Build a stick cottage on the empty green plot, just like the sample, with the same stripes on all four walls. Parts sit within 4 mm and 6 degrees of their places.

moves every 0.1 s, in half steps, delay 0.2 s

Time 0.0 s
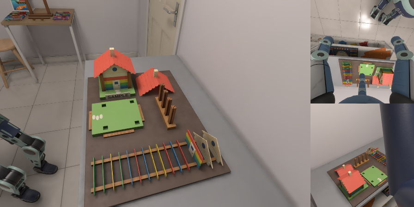C545 R377547307499600500515500599142t500418647i571541647m429541647e314455358

hold
B502499501
B505495505
B511490510
B517486515
B522481519
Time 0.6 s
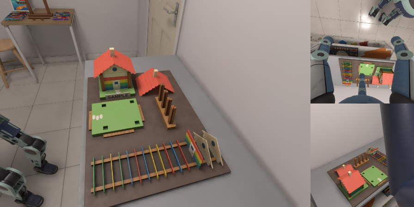C545 R379547306500600500514500599142t500418647i571541647m429541647e314455357

B527477523
B532474527
B535471530
B538468533
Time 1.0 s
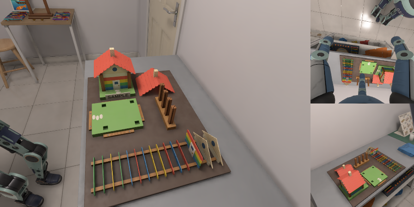C545 R391547300500600500508500600142t500418647i571541647m429541647e322455348

B540467534
B542466536
B543465537
B543464537
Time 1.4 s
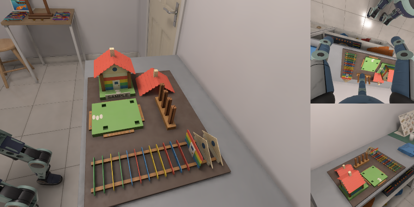C545 R412547293499600500498500600142t500418647i571541647m429541647e338455334

B542465536
B541466535
B539468534
B536470531
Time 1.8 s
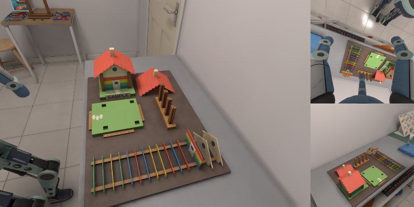C545 R435547287499600500487500599142t500418647i571541647m429541647e357455320

B532473527
B528477524
B524481521
B519484517
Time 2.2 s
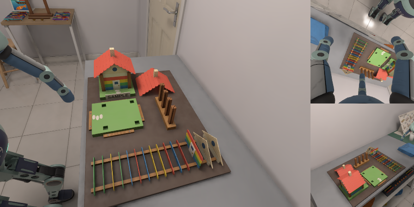C545 R456547284499600500477500597142t500418647i571541647m429541647e378455308

B513489511
B507494506
hold
hold
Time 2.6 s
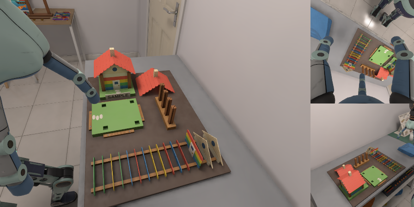C545 R464547284499600500473500596142t500418647i571541647m429541647e384455305

hold
hold
hold
R515510527500506500500t500509500i492495500m508495500
